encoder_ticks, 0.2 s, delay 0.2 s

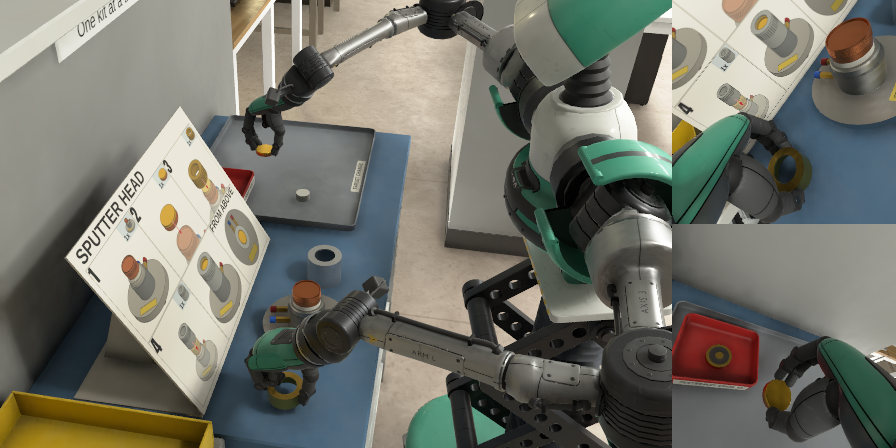R joints 119 59 -114 106 -120 74 -95, 572 -293 941, 1 -1 -100, 86 -52 1, 32, tips 15 24 124, 24 70 125, 6 70 125, -10 41 57, -21 40 52. L joints 119 84 -122 117 85 -42 2, 481 294 882, 0 1 -100, -85 52 0, 44, tips 15 -18 124, 24 -76 125, 7 -76 125, -10 -43 56, -22 -42 51. Torso joints 221. Base. Camera 417 956 1643, 0 -81 -58, -100 -3 3
3398,2717,748,3259,678,2891,964,32,15,24,124,24,70,125,6,70,125,-10,41,57,-21,40,52,3406,3001,662,3377,3016,1570,2073,44,15,-18,124,24,-76,125,7,-76,125,-10,-43,56,-22,-42,51,221,0,0,2048

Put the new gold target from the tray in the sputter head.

3419,2691,764,3396,694,2862,919,17,16,37,122,23,64,124,6,64,123,-10,43,55,-21,41,51,3406,3001,662,3377,3017,1570,2072,29,18,-46,117,22,-61,122,7,-64,122,-10,-43,56,-21,-41,51,221,0,0,2048
